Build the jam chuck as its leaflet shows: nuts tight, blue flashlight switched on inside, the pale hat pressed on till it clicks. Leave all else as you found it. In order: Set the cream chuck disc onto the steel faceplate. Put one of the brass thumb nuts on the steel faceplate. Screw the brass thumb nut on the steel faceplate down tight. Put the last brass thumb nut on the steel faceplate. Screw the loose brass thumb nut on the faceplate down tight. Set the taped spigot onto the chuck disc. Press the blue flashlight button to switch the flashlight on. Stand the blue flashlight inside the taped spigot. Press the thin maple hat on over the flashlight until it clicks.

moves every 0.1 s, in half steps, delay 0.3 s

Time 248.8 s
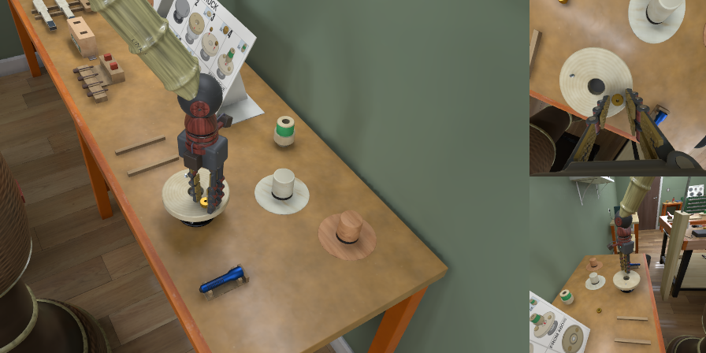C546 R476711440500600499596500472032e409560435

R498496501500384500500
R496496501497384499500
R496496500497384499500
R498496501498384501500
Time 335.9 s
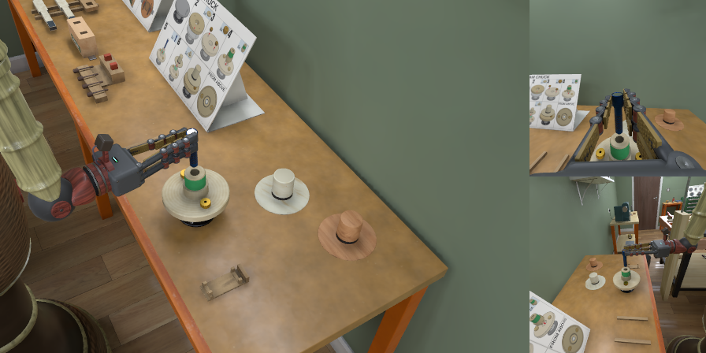C546 R466676448577501563563500423024e384575412

R496506501
R496506501
R496508501
R496508501
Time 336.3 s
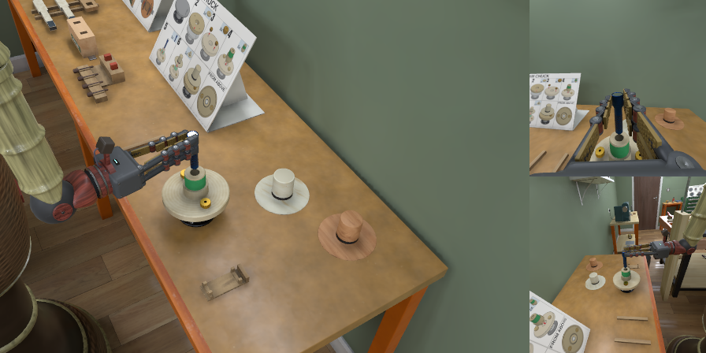C546 R466678448577501563563500423024e385577412

R496508501
R498506501
R498506501
R497506499
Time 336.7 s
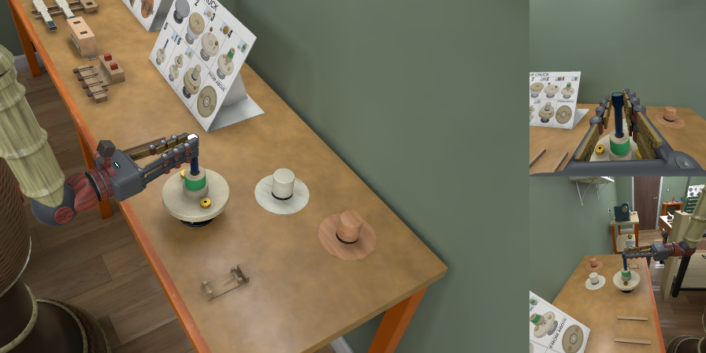C546 R466680448577501563563500423024e387579412

R496506500
R496506500
R496504501
R498500501
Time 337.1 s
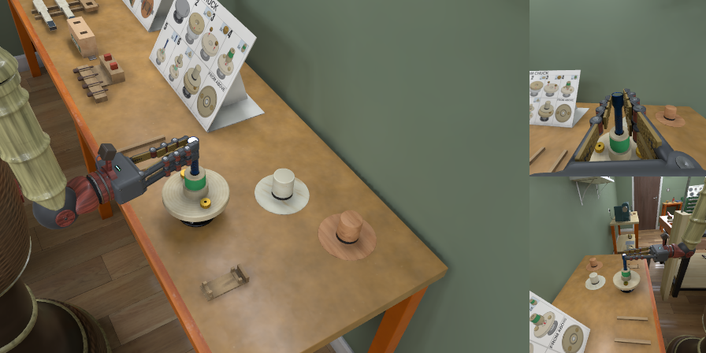C546 R466682448577501563563500423024e388581411

hold
hold
R496498501
R496512501
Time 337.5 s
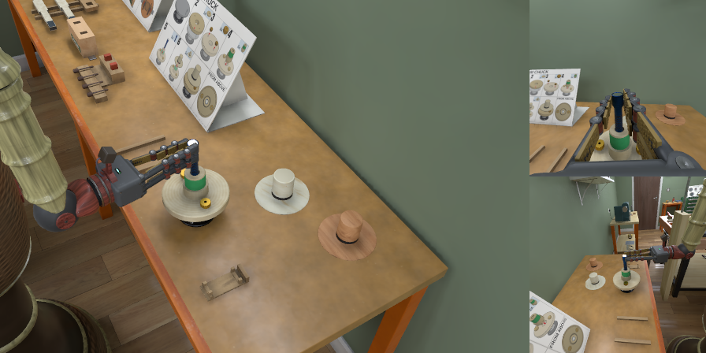C546 R466684448577501563563500423024e388582411

R498528501
R497542499
R497546499
R496542500e531544492
R496534501e531532492
